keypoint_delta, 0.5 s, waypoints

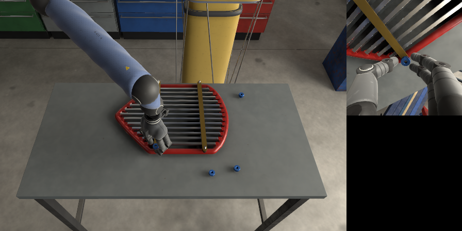R -64 959 549, 0 100 -1, 77 0 -64, 29, tips 0 -27 177, 15 25 178, -15 25 178. Base. Camera 1881, 1 81 59, 100 -1 0

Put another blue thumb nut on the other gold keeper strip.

R521472491487501489511501512t500500500i500500500m500501500 B500500500
